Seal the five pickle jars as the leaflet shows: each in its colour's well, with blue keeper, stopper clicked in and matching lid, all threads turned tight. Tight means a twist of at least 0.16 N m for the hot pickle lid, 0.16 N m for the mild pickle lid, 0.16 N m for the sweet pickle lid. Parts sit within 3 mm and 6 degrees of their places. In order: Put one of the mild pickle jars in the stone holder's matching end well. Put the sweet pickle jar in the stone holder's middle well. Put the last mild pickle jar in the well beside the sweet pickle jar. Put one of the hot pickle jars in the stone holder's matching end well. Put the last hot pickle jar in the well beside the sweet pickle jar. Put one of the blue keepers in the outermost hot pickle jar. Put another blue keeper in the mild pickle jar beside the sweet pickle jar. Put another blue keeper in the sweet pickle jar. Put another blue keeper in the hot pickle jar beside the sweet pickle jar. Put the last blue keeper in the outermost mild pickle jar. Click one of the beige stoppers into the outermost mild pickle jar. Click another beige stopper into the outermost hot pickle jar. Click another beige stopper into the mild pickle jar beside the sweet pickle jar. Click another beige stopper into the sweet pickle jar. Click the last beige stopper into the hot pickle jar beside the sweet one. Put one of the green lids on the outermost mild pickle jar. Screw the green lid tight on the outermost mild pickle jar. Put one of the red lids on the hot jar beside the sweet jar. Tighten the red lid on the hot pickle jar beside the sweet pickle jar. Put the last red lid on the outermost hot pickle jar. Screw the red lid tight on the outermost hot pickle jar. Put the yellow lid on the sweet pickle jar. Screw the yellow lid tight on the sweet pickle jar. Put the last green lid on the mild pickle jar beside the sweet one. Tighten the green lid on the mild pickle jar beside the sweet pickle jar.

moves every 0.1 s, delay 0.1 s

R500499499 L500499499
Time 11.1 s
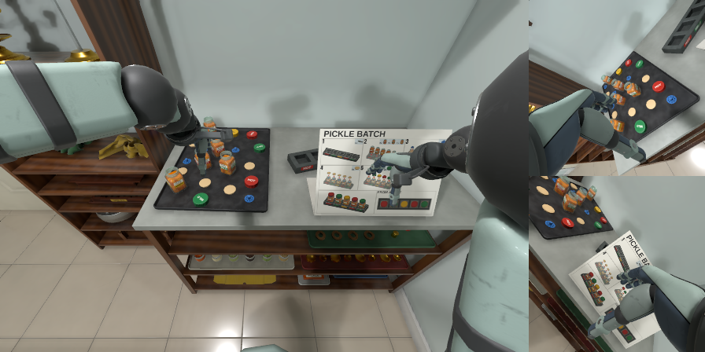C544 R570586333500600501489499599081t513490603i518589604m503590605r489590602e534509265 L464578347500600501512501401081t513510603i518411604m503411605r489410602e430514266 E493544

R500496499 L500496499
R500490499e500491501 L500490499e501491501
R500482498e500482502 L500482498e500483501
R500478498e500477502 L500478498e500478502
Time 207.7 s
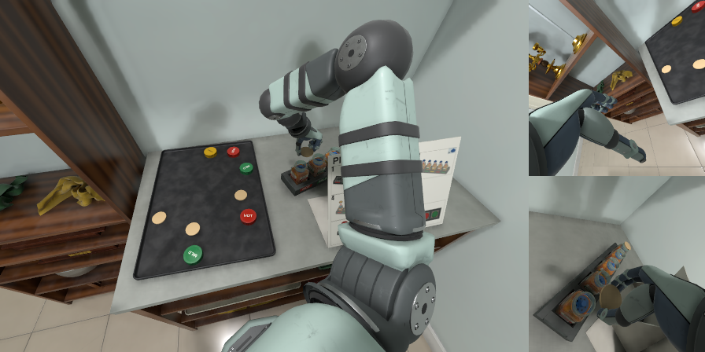C549 R537614381500600500590500545042t513512604i520566605m505567605r492535549e537525324 L405579259500600500563500422081t513510603i518411604m503411605r489410602e405527176 E461549

hold
hold
hold
hold
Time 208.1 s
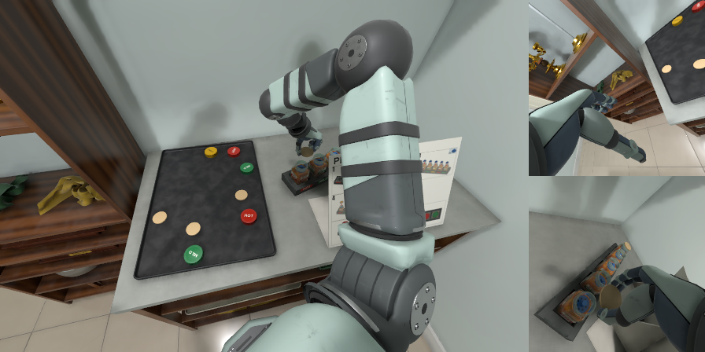C549 R537614381500600500590500545042t513512604i520566605m505567605r492535549e537525323 L405579259500600500563500422081t513510603i518411604m503411605r489410602e405527176 E461549

hold
R500506500
R499514502
R499521503
R499524503
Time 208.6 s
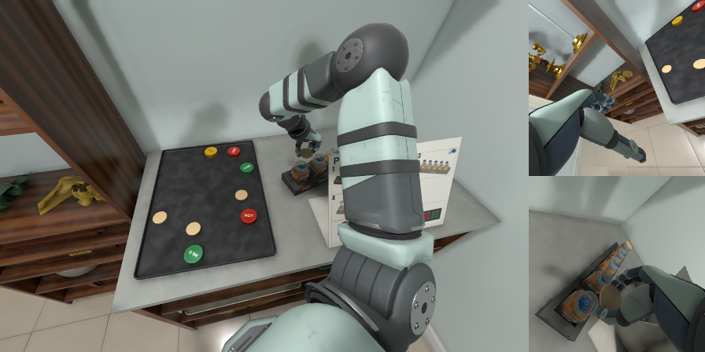C549 R537617382500600500590500544042t513512604i520566605m505567605r492535549e536527325 L405579259500600501563500422081t513510603i518411604m503411605r489410602e405527176 E461549

R499522501
R500517500
R500509499
R500503499
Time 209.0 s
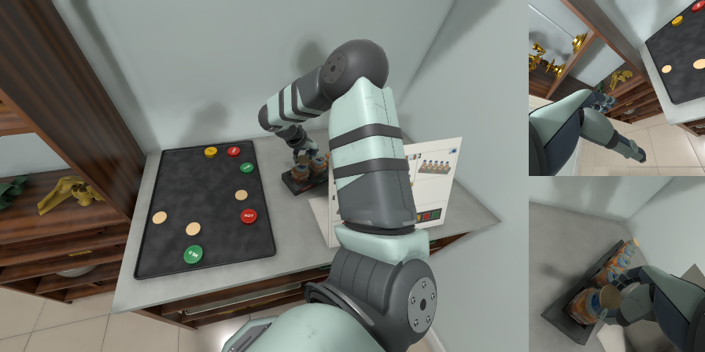C549 R536626382501600500590500545042t513512604i520566605m505567605r492535549e534532328 L405579259500600500563500422081t513510603i518411604m503411605r489410602e405527176 E461549

R500500499
R501500499
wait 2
R500502499
R499504499
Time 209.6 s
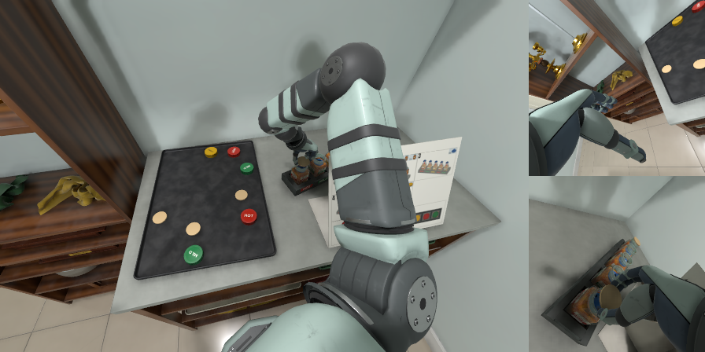C549 R536627383501600500590500545042t513512604i520566605m505567605r492535549e534533329 L405579259500600501563500422081t513510603i518411604m503411605r489410602e405527176 E461549

R499507499
R499509499
R500507499
hold
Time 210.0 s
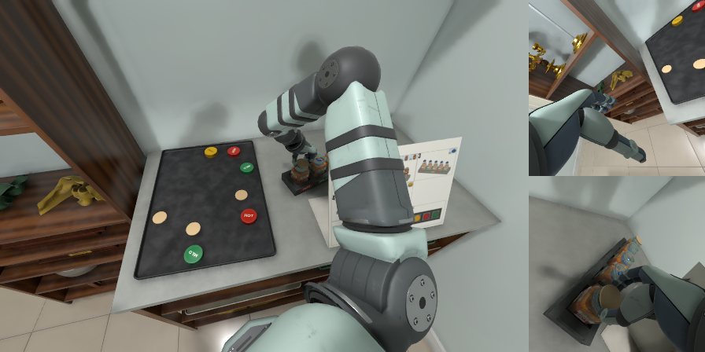C549 R536630383501600500589499545042t513512604i520566605m505567605r492535549e533535330 L405579259500600501563500422081t513510603i518411604m503411605r489410602e405527176 E461549

hold
R501501499t501506500i499497500m500497499
Rt500502500i500499500m500499500
Rt500499500i500501500m500501500
R501499499
R501497499t500499500i500501500m500501500
R501493499t500499500i500501500m500501500
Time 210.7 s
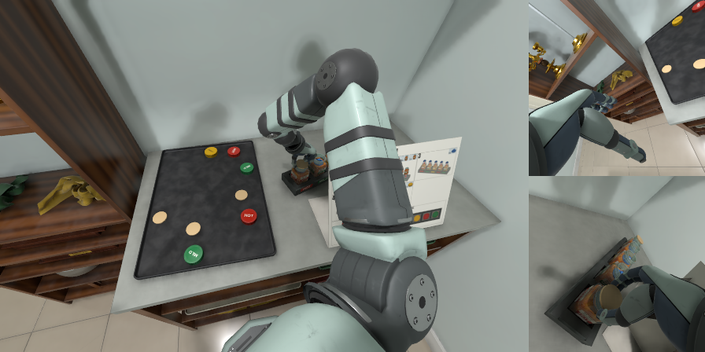C549 R536631383501600500589500545044t513510604i520567605m505568605r492535549e533535330 L405579259500600501563500422081t513510603i518411604m503411605r489410602e405527176 E461549

R501488498t500497500i500503500m500503500
R500486497
R500489497i500503500r500499502
Rr500499504
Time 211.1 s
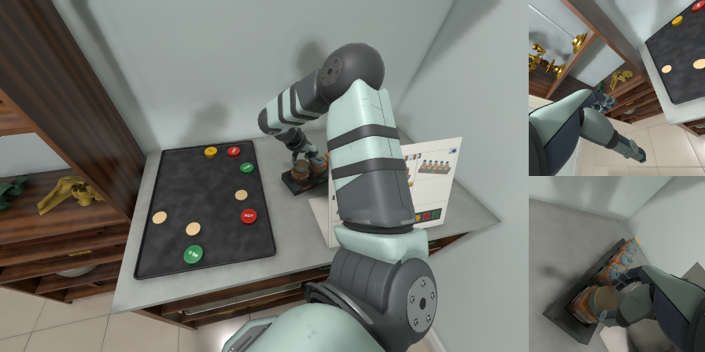C549 R536627382500600500590500544049t513508604i520569605m505570605r492535549e534533329 L405579259500600500563500422081t513510603i518411604m503411605r489410602e405527176 E461549

Rr500499505
Rt500501500r500500504
Rt500503500i500498500m500498500r500500503
Rt500506500i500494500m500495500r500500502
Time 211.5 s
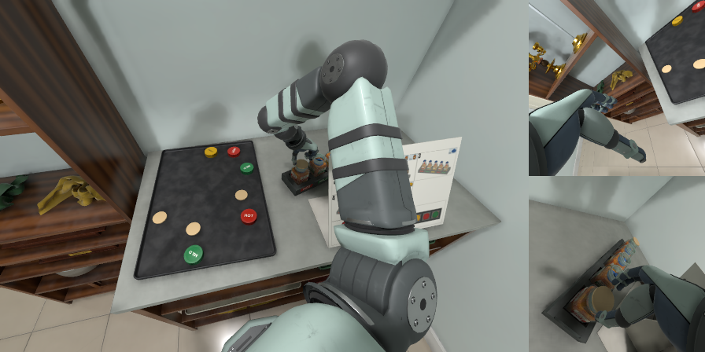C549 R536626382501600500590500545050t513508604i520570605m505571605r492534553e534532328 L405579259500600501563500422081t513510603i518411604m503411605r489410602e405527176 E461549

Rt499509500i500491500m500492500
Rt499511500i500490500m500490500
Rt500511500i500492500m500489500
Rt500503500m500495500
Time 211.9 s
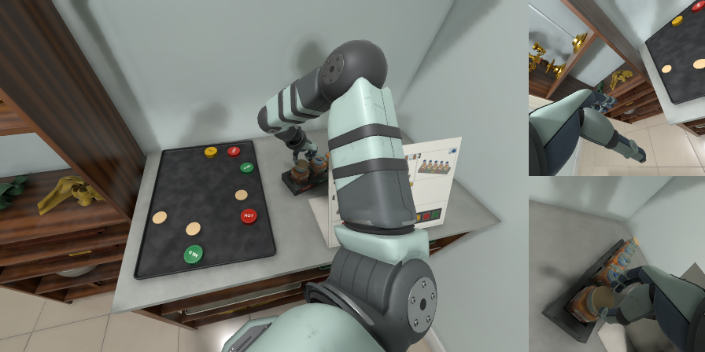C549 R536626382501600500590500545034t512516604i520562605m505563605r492534555e534532328 L405579259500600501563500422081t513510603i518411604m503411605r489410602e405527176 E461549

Rt500503500i500496500m500496500
Rt500501500i500499500m500499500
Rt501507498i499497499m500496499r500500499
Rt500502500i500499500m500499500r500500501
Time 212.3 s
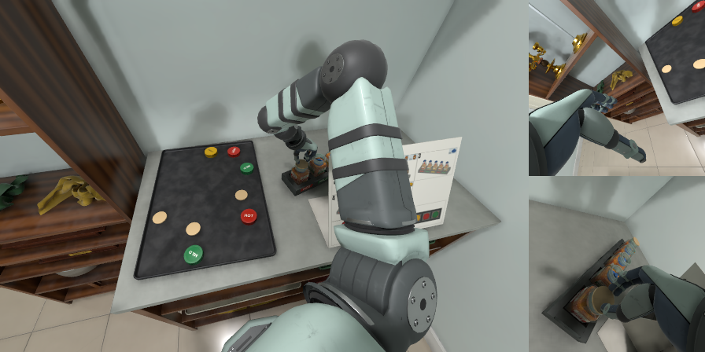C549 R536626382501600500590500545022t513521605i520556605m505556605r492534555e534532328 L405579259500600501563500422081t513510603i518411604m503411605r489410602e405527176 E461549

R501500499t500503499i500498499m500498499r500500499
R501504499t500508498i500495499m500496499r500500498
R501508499t500499500i500501500m500501500r499500500
R500511499t500503500i500499500m500498500r500501500
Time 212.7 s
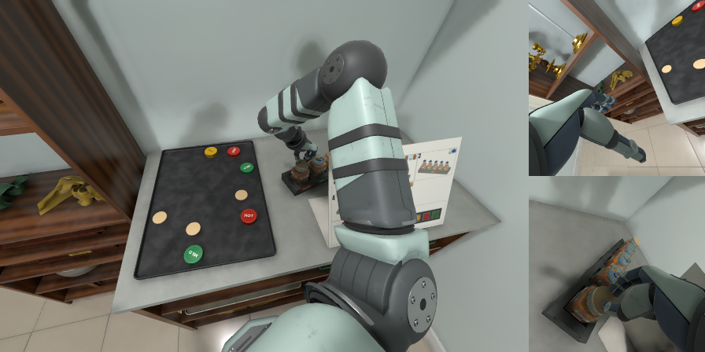C549 R536627382501600500590500545014t513526603i520553604m505553604r492534554e534532329 L405579259500600501563500422081t513510603i518411604m503411605r489410602e405527176 E461549

R500511499t500495502i500503501m500503501r500500501
R500512499
R501516499t500495501
R501516499t500493502i500502501m500502501
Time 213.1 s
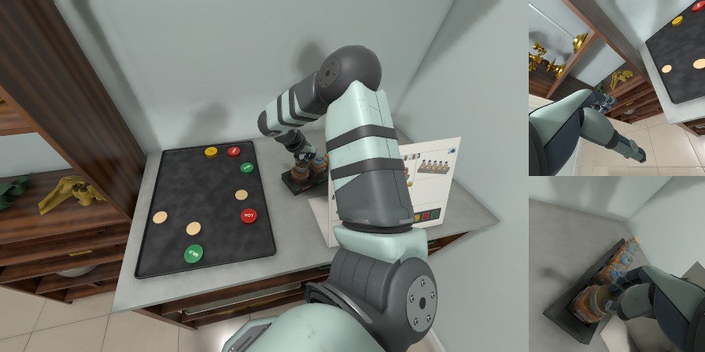C549 R536629383501600501590499544013t513528603i520554605m505554604r492534555e533534331 L405579259500600501563501422081t513510603i518411604m503411605r489410602e405527177 E461549

R501515499t500492502m500502501
R501509500t500491502
R501502500t500490502i501503501m500503501
R501497499m500503502
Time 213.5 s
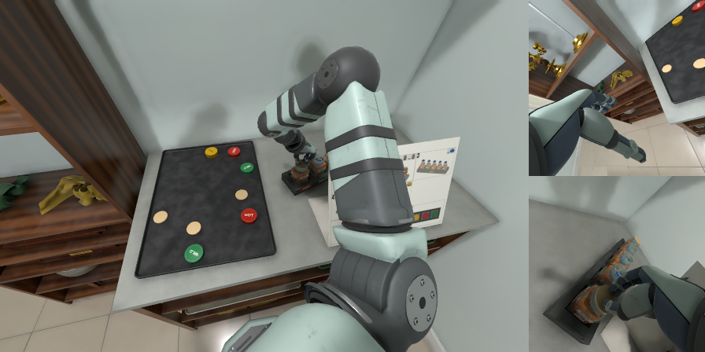C548 R536629383501600501590499544013t513528603i520554605m505554605r492534555e533534331 L405579260500600501563500422081t513510603i518411604m503411605r489410602e405527178 E461549

R500493499t500490502
R501492498i500502501m500500501
Rt500502500i500499500m500498499
R501497498t500505500
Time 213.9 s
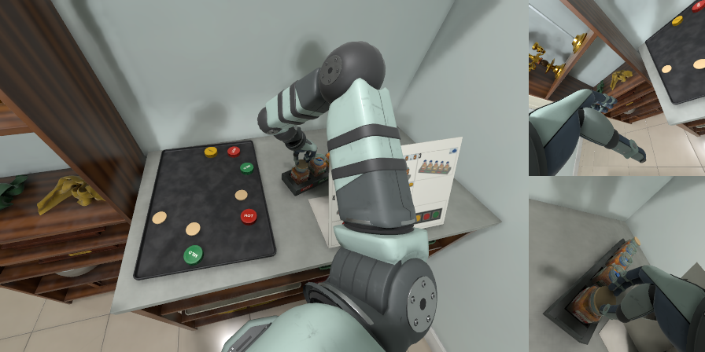C549 R536627382501600500590500545027t512518605i520557606m505557606r492534555e534532328 L405579259500600500563500422081t513510603i518411604m503411605r489410602e405527176 E461549

Rt500505499
Rt500503499
hold
R500497499t500499500i500501500m500502500
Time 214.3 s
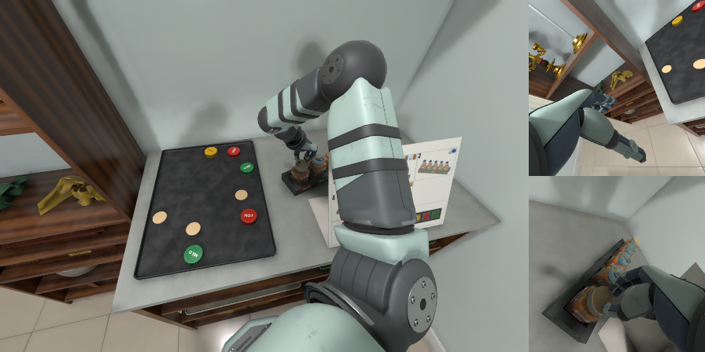C549 R536626382501600500590500545020t513523605i520556606m505555605r492534555e534532328 L405579259500600501563500422081t513510603i518411604m503411605r489410602e405527176 E461549

R499487499t500495500i500504500m500505500
R494478499500499500500t500492500i500508500m500508500
R478480500500493500500t500490500i500510500m500510500
R462488500500487500500t500489500i500511500m500511500
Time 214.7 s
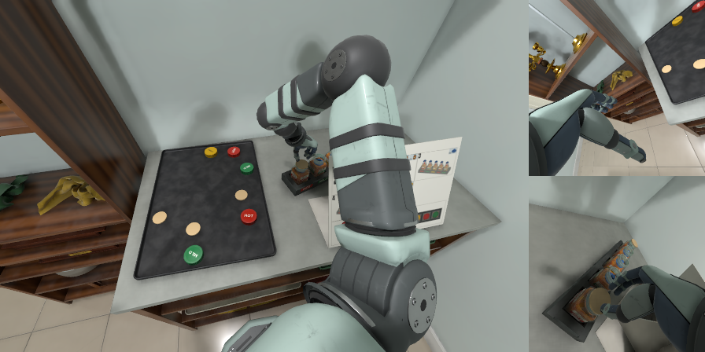C549 R535622382500600500589500545028t513519605i520560606m505560605r492534555e533530326 L405579259500600500563500422081t513510603i518411604m503411605r489410602e405527176 E461549

R451495501500482500500t500488500i499511500m500511500
R447498502500481500500t500490500i499509500m500509500
R447500502500481500500
R448500501500480501500
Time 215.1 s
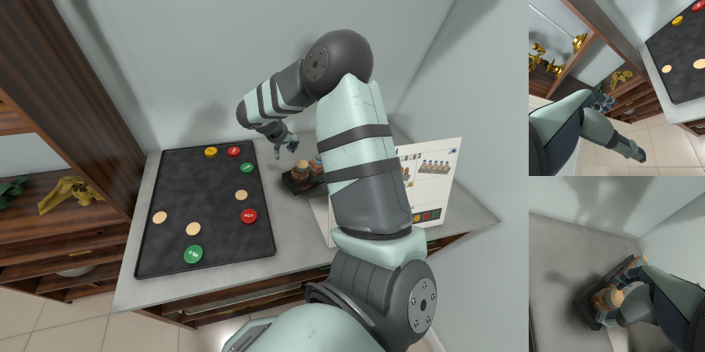C549 R516618383501600500577500564054t512506605i520573606m505573605r492534555e525528324 L405579259500600501563500422081t513510603i518411604m503411605r489410602e405527176 E461549

R449501499500480501500
R448502495500480501500
R449504490500481500500
R450506485500480500500
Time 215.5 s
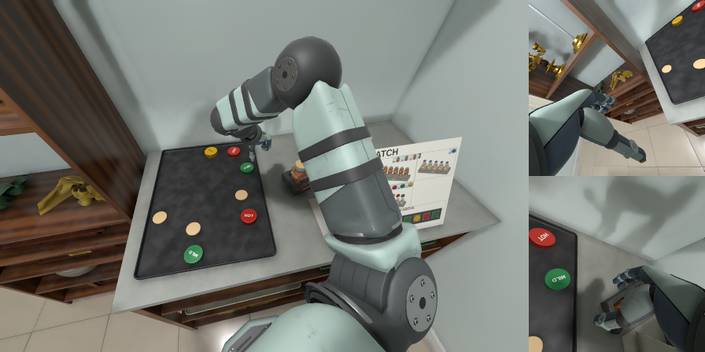C549 R494619383501600500556500583060t512503605i519575606m505575605r492534555e514529321 L405579259500600501563500422081t513510603i518411604m503411605r489410602e405527176 E461549

R453509478500480501500
R457510473500481501500
R461512468500481501500
R465514465500481501500
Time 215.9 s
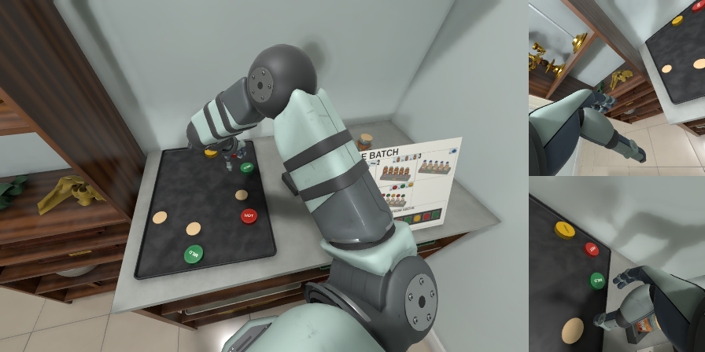C549 R474623375501600500530500595060t512503605i519575606m505575605r492534555e506530317 L405579259500600501563500422081t513510603i518411604m503411605r489410602e406527176 E461549

R468515462500480501500e488503493
R471516460500480500500e487504493
R474516458500481500500
R476517457500481501500
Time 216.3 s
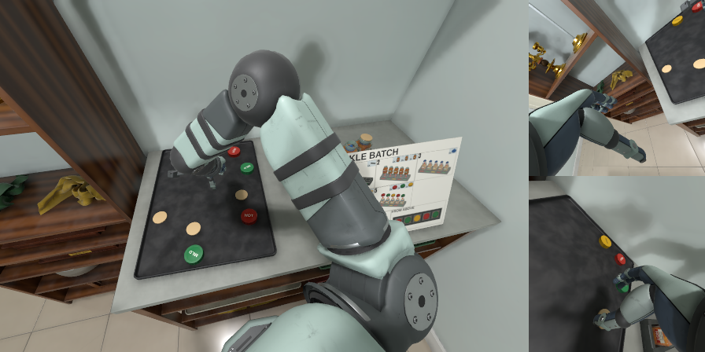C549 R460629360500600500502500600060t512503605i519575606m505575605r492534555e501531313 L405579259500600501563500422081t513510603i518411604m503411605r489410602e406527176 E461549

R477517456500481501500
R478517456500480501500
R481516458500481500500
R483514462499484500500
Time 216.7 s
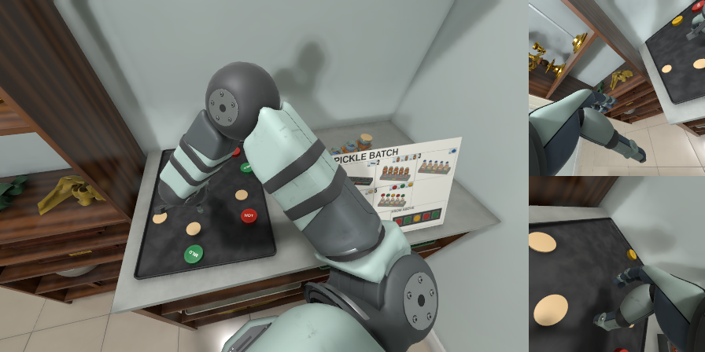C549 R449636342500600500475500597060t512503605i519575606m505575605r492534555e494532309 L405579259500600501563500422081t513510603i518411604m503411605r489410602e406527176 E461549

R487511471499488500500
R491507480500492501500
R497503490500495501500
R500501496
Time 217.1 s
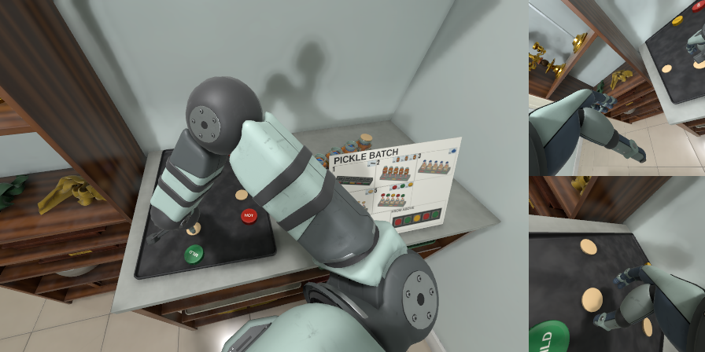C549 R443641329500600500457500590060t512503605i519575606m505575605r492534555e489535305 L405579259500600501563500422081t513510603i518411604m503411605r489410602e406527176 E461549

R502500500500500500500
hold
hold
R501499500
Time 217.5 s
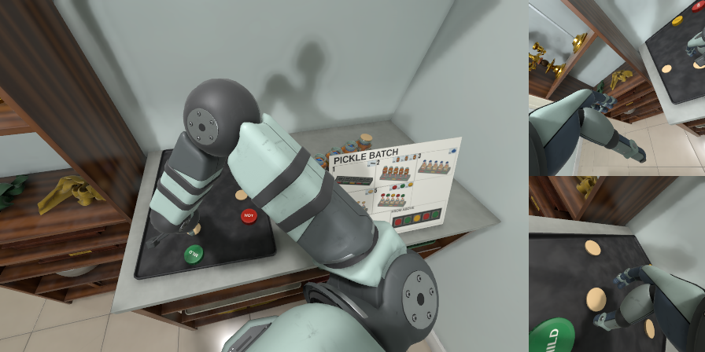C549 R443642328500600500456500590060t512503605i519575606m505575605r492534555e489535305 L405579259500600501563500422081t513510603i518411604m503411605r489410602e406527176 E461549

hold
R501499501
R502499501
R502499501
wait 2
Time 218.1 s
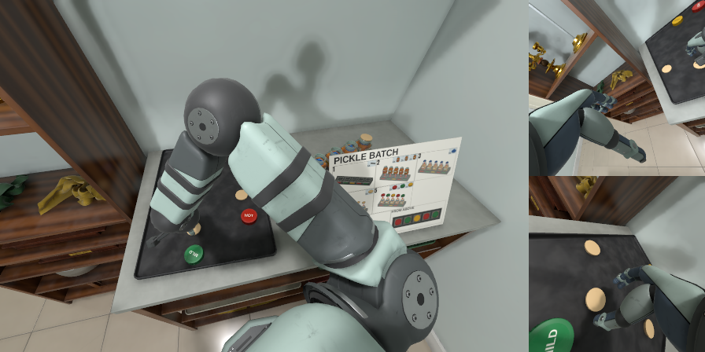C549 R443642329500600500456500590060t512503605i519575606m505575605r492534555e489535305 L405579259500600501563500422081t513510603i518411604m503411605r489410602e406527176 E461549

hold
R500508502
R499518504
R499525504
R500525503
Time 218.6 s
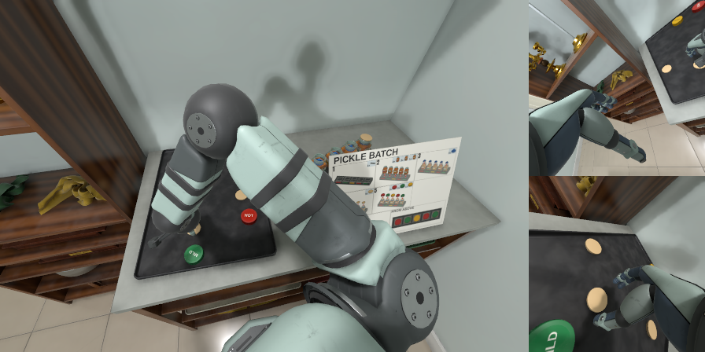C549 R442645330500600500456500590060t512503605i519575606m505575605r492534555e488538306 L405579259500600501563500422081t513510603i518411604m503411605r489410602e406527176 E461549

R501520501
R502514500
R501507500
R501503500
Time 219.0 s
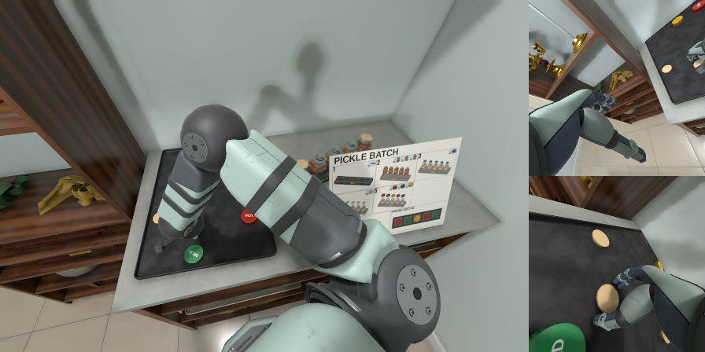C549 R442654330500600500456500590060t512503605i519575606m505575605r492534555e485545307 L405579259500600501563500422081t513510603i518411604m503411605r489410602e406527176 E461549

hold
hold
hold
Rt500503500i500498500m500497500
Rt500505500i500497500m500495500
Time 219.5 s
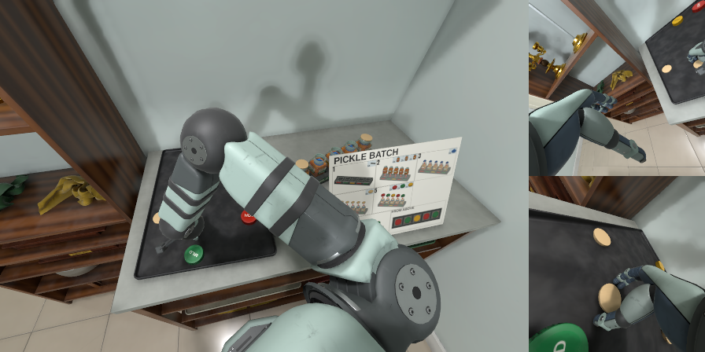C549 R442655331500600500456500590060t512503605i519575606m505575605r492534555e484546307 L405579259500600501563500422081t513510603i518411604m503411605r489410602e406527176 E461549

Rm500495500
Rt500504500i500497500m500495500
Rt500504500i500497500m500495500
Rt500504500i501497500m500495500
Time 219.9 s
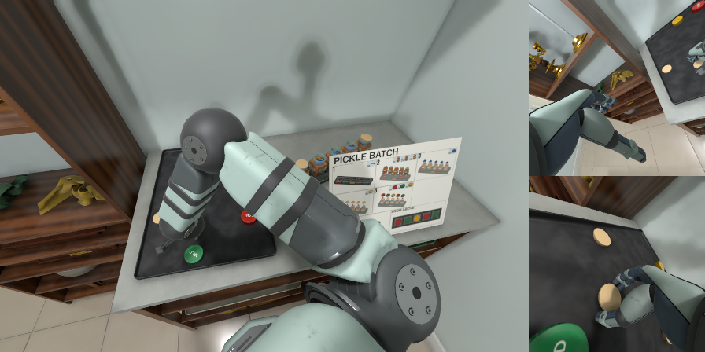C549 R442655330500600500456500590050t513508605i519572606m505569605r492534555e484546307 L405579259500600501563500422081t513510603i518411604m503411605r489410602e406527176 E461549

Rt500504500i501496500m500495500
Rt500499500i500496500m500497500
Rt500499500i500496500m500500499
Ri500495500
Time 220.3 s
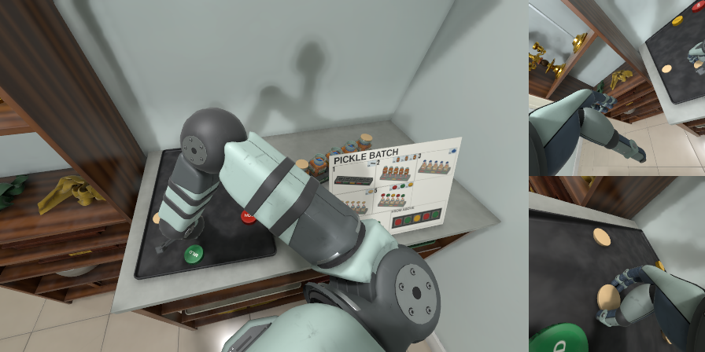C549 R442655331500600500456500590045t513509605i520567606m505566606r492534555e484546307 L405579259500600501563500422081t513510603i518411604m503411605r489410602e406527176 E461549

Ri500495500
Ri500494500
Rt500505500i500498499m500499500
Rt501510499i499498499m500497500r500500498
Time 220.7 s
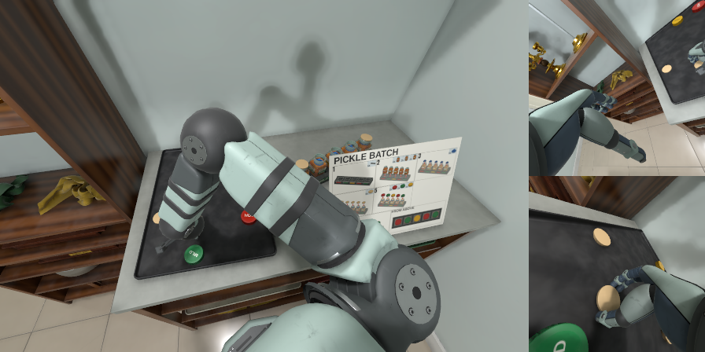C549 R442655331500600500456500590044t512508605i520563606m505566605r492534555e484546307 L405579259500600501563500422081t513510603i518411604m503411605r489410602e406527176 E461549

R501496499
R501491499i499495500m500497500r500500497
R504483503500502500500i500494499m500496499
R508475510500504500500t500506500r500500498
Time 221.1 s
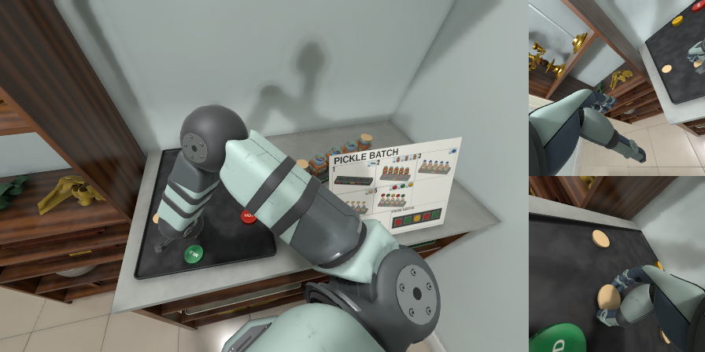C549 R442652330500600500456500590042t513511604i520565606m505566605r492534552e485544307 L405579259500600501563500422081t513510603i518411604m503411605r489410602e406527176 E461549

R514472520500508500500t500507500r500500498
R521475531500514500500
R526478538500518500500i499496500r500501498
R527479540500519500500
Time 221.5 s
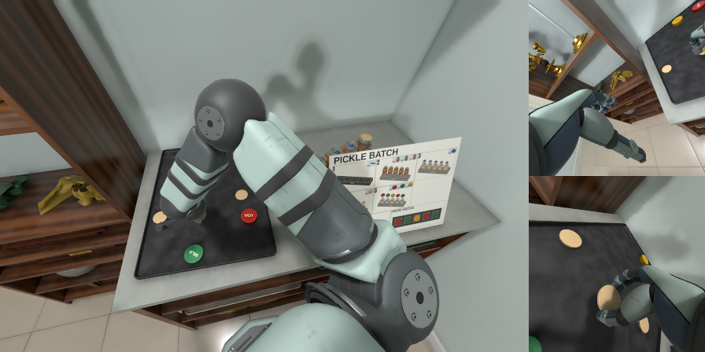C549 R449642340500600500470500595042t512509605i520563605m505564605r492534550e491537309 L405579259500600501563500422081t513510603i518411604m503411605r489410602e406527176 E461549

R527478539500518500500
R527478539500519500500
R527478539500519500500t501508499r500501499
R528479539500519500500
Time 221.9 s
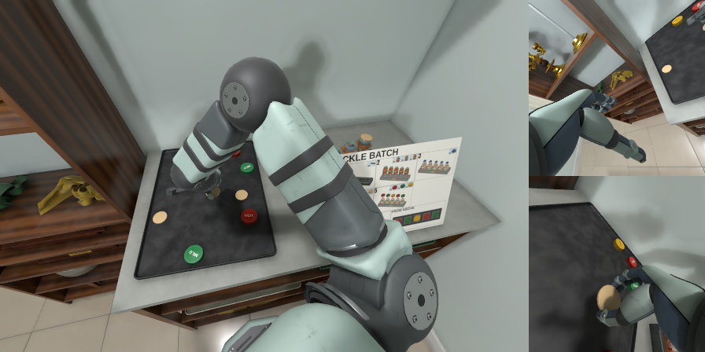C549 R459633356500600500497500600042t512510605i520564606m505565605r492535549e499532313 L405579259500600501563500422081t513510603i518411604m503411605r489410602e406527176 E461549

R530479539500519500500
R532480537501519500500
R535481534500518499500
R538482531500519499500
